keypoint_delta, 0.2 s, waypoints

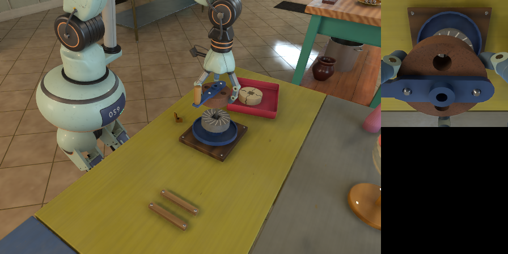R 93 454 715, -1 100 0, 89 1 45, 91, tips 0 -57 147, 46 26 146, -44 25 147. Base. Camera 638, 2 64 77, 100 -3 0

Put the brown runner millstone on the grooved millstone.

R509496507515501506488500493t500526497i466479490m534483490 B500500500
